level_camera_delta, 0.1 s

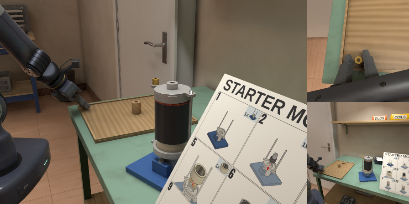R -244 367 958, 50 76 41, 64 0 -77, 21. Camera 394, 0 35 94, 100 1 0

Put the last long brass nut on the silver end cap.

R500499500500500500479
